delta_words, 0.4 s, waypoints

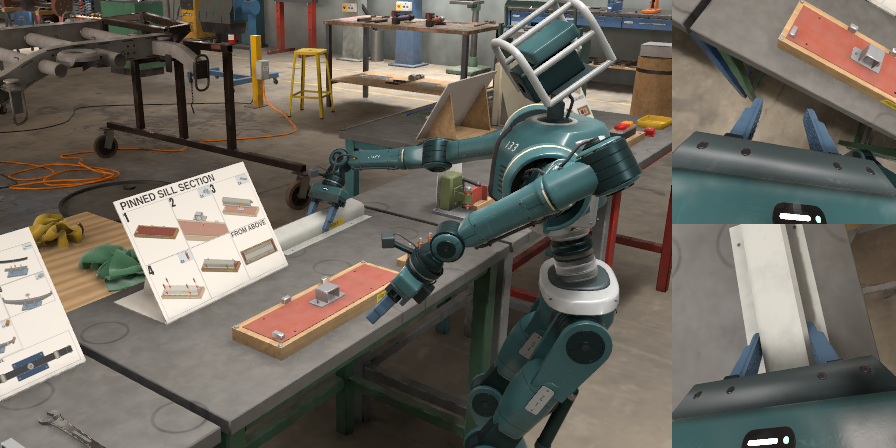R -61 796 2159, -35 82 -45, -79 0 62, 58. L 82 674 1350, -58 78 25, 40 0 92, 58. Base. Camera 816, 0 35 94, 100 1 0

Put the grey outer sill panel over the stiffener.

R up 29 tipaway 0 close 10 L right 0 B500500500
